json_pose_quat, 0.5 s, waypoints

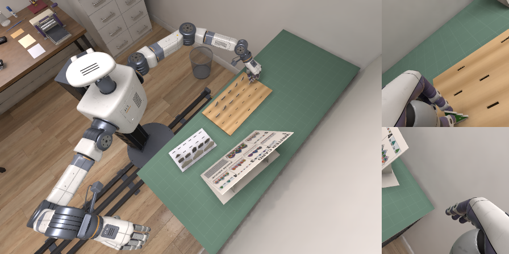R 402 -478 1164, 0 0 -100, 100 0 0, 96, tips 15 -12 123, 21 106 124, 4 106 125, -13 107 122, -28 104 102. L 678 471 855, 9 -4 -100, -93 35 -10, 0, tips 15 -38 125, 17 -53 126, 6 -43 74, -10 -40 66, -21 -39 59. Base. Camera 629 -346 1877, -19 35 -92, 94 32 -8
{"right": {"position": [0.402, -0.478, 1.164], "rotation": [0.000, 0.707, 0.707, 0.000], "gripper": 0.096, "thumb": [0.015, -0.012, 0.123], "index": [0.021, 0.106, 0.124], "middle": [0.004, 0.106, 0.125], "ring": [-0.013, 0.107, 0.122], "little": [-0.028, 0.104, 0.102]}, "left": {"position": [0.678, 0.471, 0.855], "rotation": [0.026, -0.569, 0.821, -0.042], "gripper": 0.000, "thumb": [0.015, -0.038, 0.125], "index": [0.017, -0.053, 0.126], "middle": [0.006, -0.043, 0.074], "ring": [-0.010, -0.040, 0.066], "little": [-0.021, -0.039, 0.059]}, "base": [0.000, 0.000, 0.000]}

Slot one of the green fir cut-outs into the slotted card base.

{"left": {"position": [0.678, 0.471, 0.884], "thumb": [0.016, -0.045, 0.122], "index": [0.018, -0.045, 0.123], "middle": [0.006, -0.043, 0.069], "ring": [-0.010, -0.040, 0.061], "little": [-0.020, -0.039, 0.056]}}
